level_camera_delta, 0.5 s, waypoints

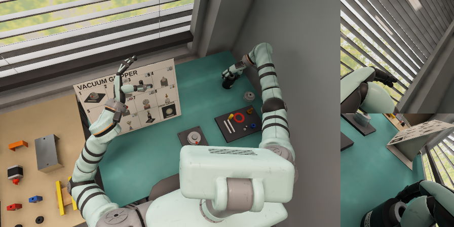R 356 884 652, 0 100 1, -99 0 -11, 53, tips 13 5 105, 17 70 105, 3 72 105. L -66 515 394, 86 -12 50, 51 31 -80, 81, tips 13 10 103, 18 -89 104, 3 -89 105. Base. Camera 953, 4 90 44, 100 -4 0

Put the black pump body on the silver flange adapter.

R501486501500500500482t501516499i500489499m500493499 L500500500500500500500 B500500500
